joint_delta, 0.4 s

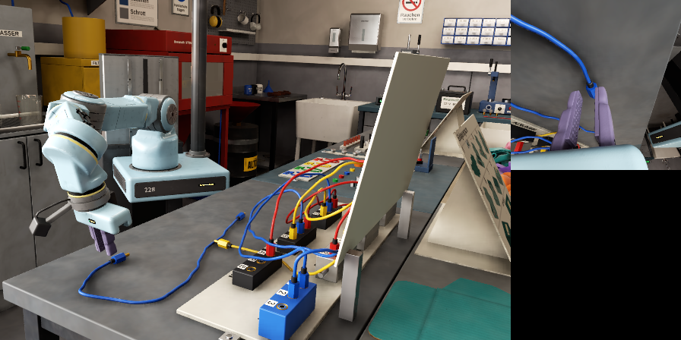R joints 43 83 78 44 153 -114 97, 682 -250 43, -11 20 -97, -86 -50 0, 18. Torso joints 551. Camera 1506 -350 393, -87 43 -24, 43 90 4

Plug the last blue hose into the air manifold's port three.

R499501497494507497495500
